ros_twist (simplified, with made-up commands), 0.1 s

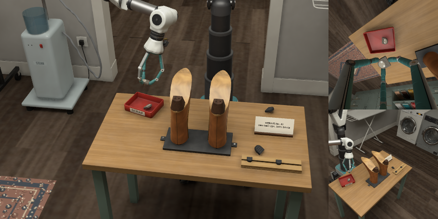R 485 -317 172, 18 -27 -95, 87 49 3, 30, tips 0 -21 199, 19 11 199, -18 11 199. Base. Camera 2132 41 1244, -80 -13 -59, -14 99 -4

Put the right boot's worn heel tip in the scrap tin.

twist: {linear: {x: -0.102, y: -0.104, z: -0.235}, angular: {x: -0.30, y: 0.11, z: -0.52}}
gripper: {position: 0.015}
thumb: {thumb_x: 0.000, thumb_y: 0.000, thumb_z: 0.000}
index: {index_x: 0.000, index_y: 0.000, index_z: 0.000}
middle: {middle_x: 0.000, middle_y: 0.000, middle_z: 0.000}
cmd_vel: {linear: {x: 0.000, y: 0.000}, angular: {z: 0.00}}
